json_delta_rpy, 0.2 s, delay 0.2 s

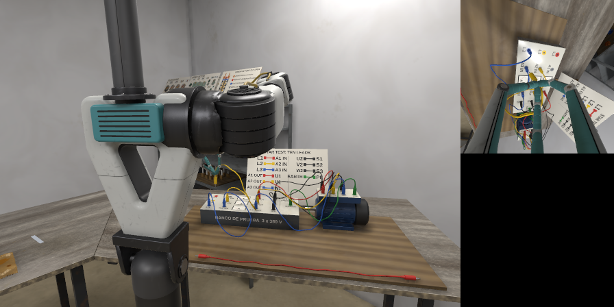R 612 62 1139, 31 -23 -92, 90 -25 36, 0, tips 0 -2 200, 4 3 200, -5 3 201. Base. Camera -462 -307 1461, 94 26 -21, 26 -97 -3

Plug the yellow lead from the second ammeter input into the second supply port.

{"arm": {"position": {"x": 13.1, "y": -1.3, "z": -29.1}, "rotation": {"roll": 0.9, "pitch": -2.2, "yaw": -1.7}, "grip": 0.35}}
